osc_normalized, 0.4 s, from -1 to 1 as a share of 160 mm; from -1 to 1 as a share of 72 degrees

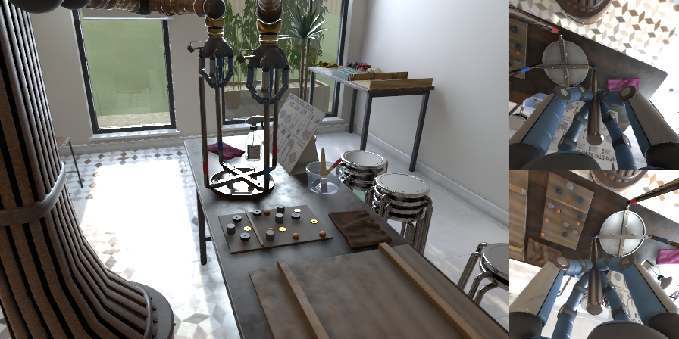R 676 3 388, 0 0 -100, 41 91 0, 14, tips 0 -18 177, 19 -1 176, 0 16 175, -15 -1 175. L 561 312 387, 0 0 -100, -91 41 0, 15, tips 0 19 178, 18 2 176, 0 -15 175, -16 2 176. Base. Camera 301 -1199 685, 24 88 -40, 96 -26 1

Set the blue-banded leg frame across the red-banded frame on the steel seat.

[0.008, 0.002, -0.012, 0.000, 0.002, 0.013, 1.00, -0.003, -0.025, 0.012, 0.044, -0.003, 0.026, -0.008, 0.043, 0.031, -0.035, 0.000, 0.025, -0.015, -0.007, -0.007, -0.001, 0.000, 0.008, 1.00, -0.006, 0.022, 0.016, 0.047, -0.006, 0.037, -0.003, -0.026, 0.014, -0.039, -0.004, 0.027, 0.000, 0.000, 0.000]
